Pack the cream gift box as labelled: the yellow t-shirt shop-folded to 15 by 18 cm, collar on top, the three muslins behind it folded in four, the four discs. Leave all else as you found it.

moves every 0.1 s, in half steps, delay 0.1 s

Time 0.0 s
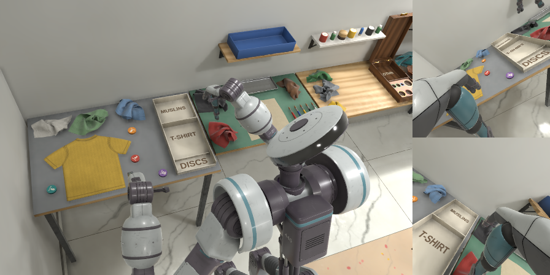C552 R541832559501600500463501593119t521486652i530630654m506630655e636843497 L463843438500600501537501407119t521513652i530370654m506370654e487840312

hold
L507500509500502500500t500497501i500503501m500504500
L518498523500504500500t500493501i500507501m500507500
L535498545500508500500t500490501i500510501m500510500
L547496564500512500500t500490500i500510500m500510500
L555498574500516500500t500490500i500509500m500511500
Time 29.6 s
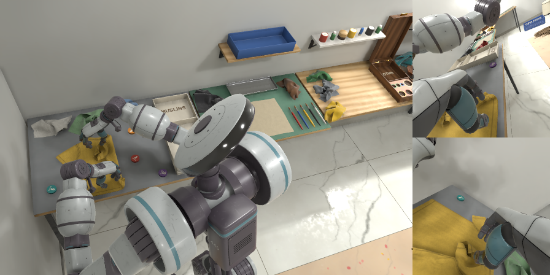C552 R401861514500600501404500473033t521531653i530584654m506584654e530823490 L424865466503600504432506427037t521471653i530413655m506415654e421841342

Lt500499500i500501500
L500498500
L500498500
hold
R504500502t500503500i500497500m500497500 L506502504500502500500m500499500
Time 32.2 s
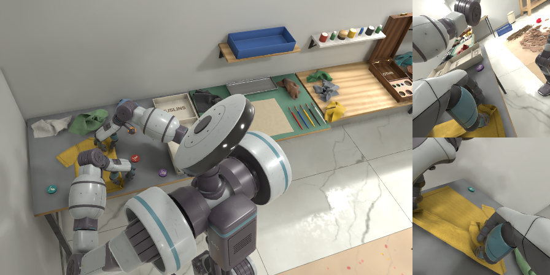C552 R414876519500600500406500467014t521541653i530575654m506575655e541827490 L438876475500600500414500449036t521470653i530414655m506414654e422842357

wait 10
R492498495 L498498500t500498500i500503500m500502500
R484496493 L496496500t500495500i500506500m500505500
R473496488 L496496498t500495500i500506500
R465498487 L494498498t500495500i500506500m500505500
R461500483 L496498498t500496500i500506500m500505500
R461502483 L496498500t500496500i500506500m500505500
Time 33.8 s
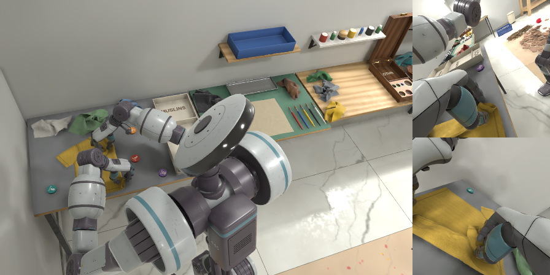C552 R408875517500600500406500467014t521541653i530575654m506575655e535826489 L437876475500600500414500449023t521464653i530422655m506420654e421842357

R461504481 L498498500t500496500i500506500m500505500
R463504481 Lt500495500i500507500m500505500
R461500479500502500500 L498498498t500495500i500507500m500505500
R463500481 L498500498t500495500i500507499m500505500
R461498479500504500500 Lt500495500i500507499m500505500
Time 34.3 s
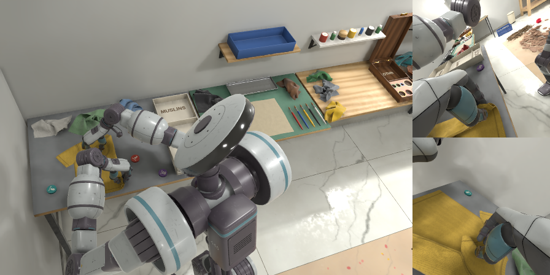C552 R399876512500600500405500467014t521541653i530575654m506576655e526825486 L436875475500600500414500449008t521458653i530432655m506428655e421841356

R463500481 Lt500495500i500506499m500505500
R463500479500504500500 Lt500494500i500505499m500505500
R465498479500506500500 Lt500493499m500505500
R471498482 Lt500497499i499502499m500506500
R479498486 Lt501491497i499505498m500502499
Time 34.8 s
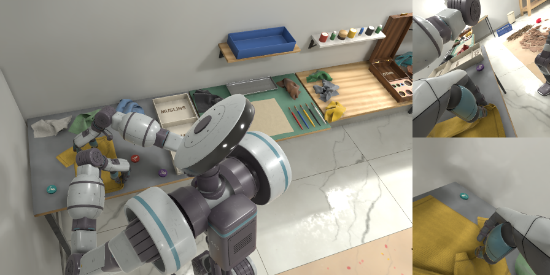C552 R390876507501600499404500471014t521541653i530575654m506576655e519823483 L436875475500600500414500449000t521454654i530435655m506436655e421841356

R488500495 Lt502479493i499514495m501504497
Lt504468487i499521491m501507495
R500500500 Lt505465485i498524489m501509495
hold
hold
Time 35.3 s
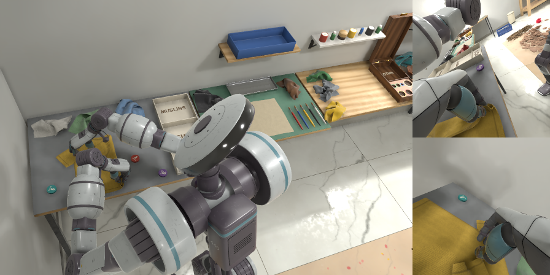C552 R388875506500600500404500471014t521541653i530575654m506576655e517823483 L436875475500600500414500449000t520452653i530435655m506437654e421841356

hold
hold
R492494499500504500500t500498500i500502500m500501500 L498498498500496500500
R482486499500508500500t500495500i500505500m500505500 L496494496502490498500
R470476496500510500500t500492500i500508500m500508500 L493490491502484498500
R464472495500512500500t500491500i500509500m500509500 L491490487502482496500
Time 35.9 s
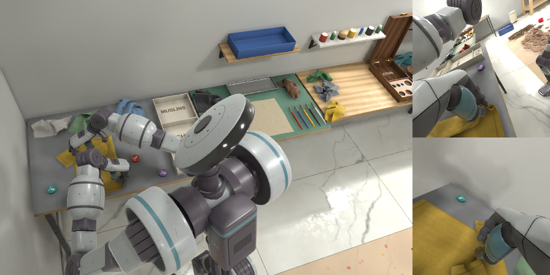C552 R385874506500600499403500475020t521538653i530578654m506579655e515822482 L436875474501600501416501446000t520451653i532436655m506437654e422842354

R462474495502516500500 L489492485502480496500
R462478497502516500500 L489494485504478496500
R462486495500514500500 L491498485504478496500
R464494497500512500500 L489500483504478494500
R464498495500512502500e476480500 L489502483506478494500
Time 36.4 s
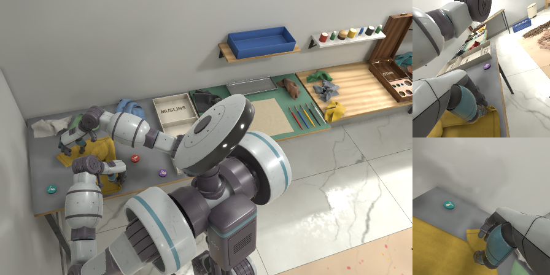C552 R376868505501600499401500487035t521530653i530586654m506586655e507818480 L433873471504600504427505431000t520451653i532436655m506437654e425844345

R464500497502510502500e481472513 L487504481506478494500
R466496498502510500500e481466519 L489506479506480496500
R468502496500510500500e479470514 L491508479506480496500
R474500496500508500500e483474513 L493506481506482496500
R480498499500506502500e487480509 L493506487504486496500
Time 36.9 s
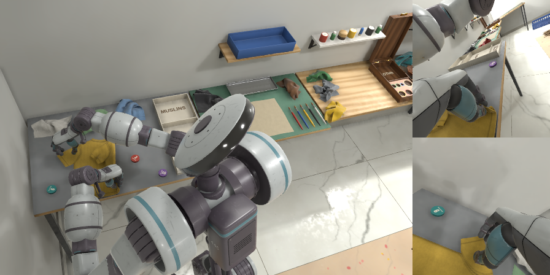C552 R367869504500600500400500496035t521530653i530586654m506586655e502811483 L431874466507599510442512420000t520451653i532436655m506437654e430846334

R490498499 L496504494
hold
L500500500
R500500500
hold
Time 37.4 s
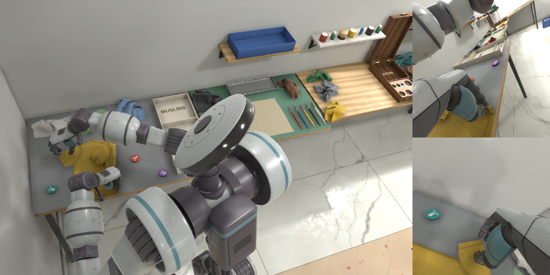C552 R365868504500600500400500498035t521530653i530586654m506586655e502810484 L430875465508599512445514417000t520451653i532436655m506437654e432846332

hold
L504500504500504502500
L507500511498508502500
L513502519496514502500e489500535
L516502523496520504500e487500543
L516502525496522504500
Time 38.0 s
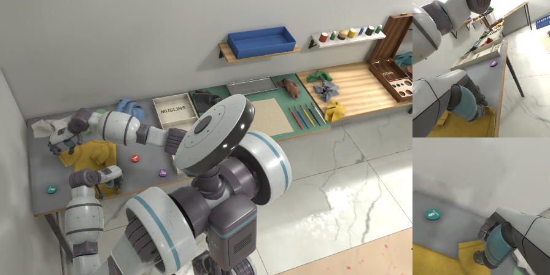C552 R365868504500600500400500498035t521530653i530586654m506586655e502810484 L432875468507599509438511422000t520451653i532436655m506437654e430846338

L516502525496522504500
L516500525496520504500
L516500523496520504500
L514500521496518504500
L511502515496512502500
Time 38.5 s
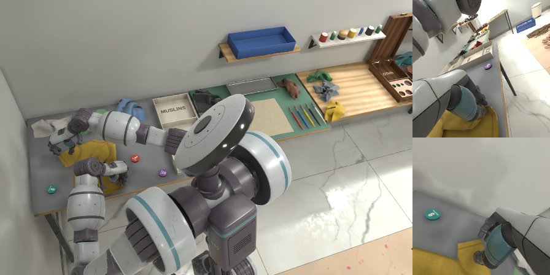C552 R365868504500600500400500498035t521530653i530586654m506586655e502810484 L436875474504600504425506434000t520451653i532436655m506437654e425844349

L505500508498506502500
hold
hold
hold
hold
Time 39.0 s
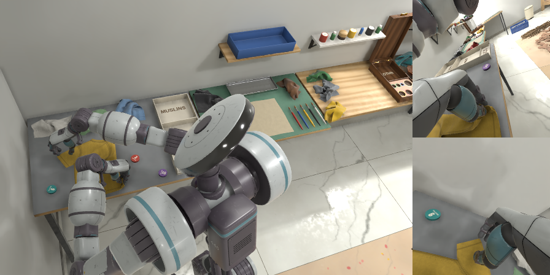C552 R365868504500600500400500498035t521530653i530586654m506586655e502810484 L437875475503600503423505436000t520451653i532436655m506437654e425844351

Lt505471488i497520491m500507496
Lt503486494i497507496m500499498
Lt502503499i500491500m500490500
Lt504509501i503489500m500488501
Lt504511501i502489499m500489501
Lt501508501i501494500m500495501
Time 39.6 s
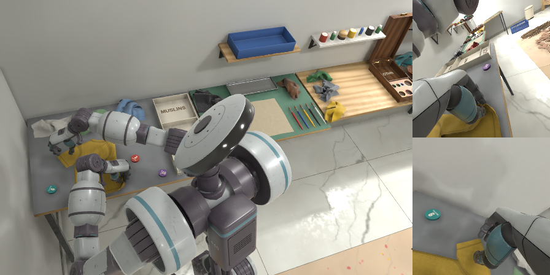C552 R365868504500600500400500498035t521530653i530586654m506586655e502810484 L437875475503600503423505436013t521458653i530425655m506425654e425844351

Lt500503500i500499500
hold
Lt500499500
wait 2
L498496498496500504500
L494492496493500508500
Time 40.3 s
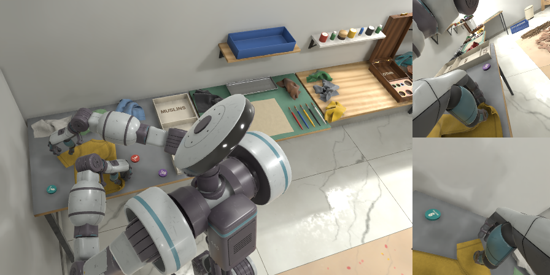C552 R365868504500600500400500498035t521530653i530586654m506586655e502810484 L436875474503600502423504436017t522460653i530424655m506423655e424844351

L489492491495502508500
L483496485498504502500
L475500480498506500500
L470500478
L466500475500504500500
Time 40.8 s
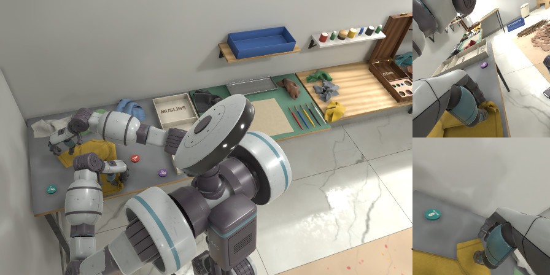C552 R365868504500600500400500498035t521530653i530586654m506586655e502810484 L431874471500600500421500439017t522460653i530424655m506423655e421841350

L464500473500504500500
L460500471500506500500
L458500469
L462500473500504500500
L472502478e493494485
